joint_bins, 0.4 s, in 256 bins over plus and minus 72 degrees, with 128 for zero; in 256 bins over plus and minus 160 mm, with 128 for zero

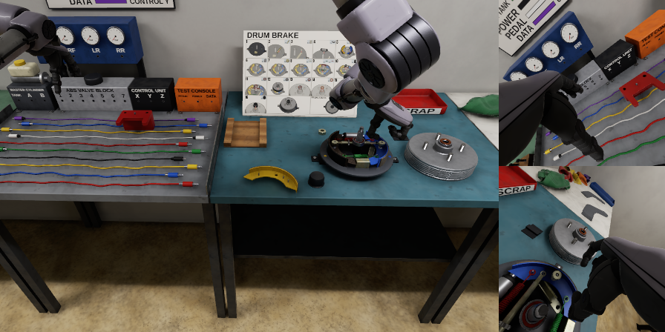R joints -35 39 93 -5 -66 114, 193 -600 104, 0 -2 -100, -1 -100 2, 29, tips 15 15 111, 24 76 110, 5 44 75, -11 40 66, -27 37 59. L joints -28 20 129 9 -63 14, 335 328 220, 0 0 -100, -100 0 0, 96, tips 15 12 123, 26 -105 124, 5 -106 125, -16 -106 122, -40 -102 103. Torso joints 706. Base. Camera -588 -223 635, 78 1 -63, 1 -100 -1

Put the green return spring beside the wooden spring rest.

132 111 133 117 111 134 75 128 125 126 128 132 129 128 128 129 128 128 128 128 128 129 128 128 128 128 128 128 255 128 128 128 128 128 128 128 128 128 128 128 128 128 128 128 128 128 128 128
